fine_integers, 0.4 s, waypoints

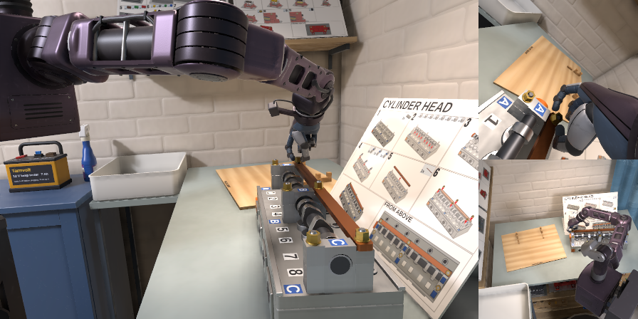R 455 -404 131, 0 0 -100, 76 65 0, 6, tips 5 26 90, 24 52 92, 5 37 59, -8 35 53, -19 34 47. Base. Camera -168 -767 294, 73 65 -21, 65 -76 -5
45471,-40431,13137,13158,28493,-50,616,537,2576,9038,2395,5183,9245,528,3721,5924,-833,3505,5250,-1855,3413,4748,0,0,0

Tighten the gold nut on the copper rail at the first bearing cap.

45491,-40425,13143,13158,28490,-47,0,1201,3363,8880,1958,4127,8929,527,3721,5845,-834,3503,5217,-1838,3415,4754,2,-1,2
